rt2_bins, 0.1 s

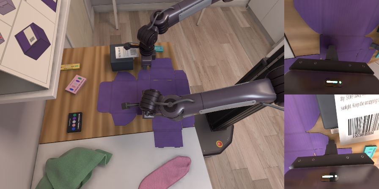R 463 -181 15, 0 -2 -100, -10 -99 2, 0. L 489 41 20, -3 -33 -94, -9 -94 33, 0. Base. Camera 569 315 668, -9 -46 -88, -99 13 4

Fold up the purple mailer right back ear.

0 128 129 134 128 128 128 254 128 128 128 128 128 128 255 128 128 128
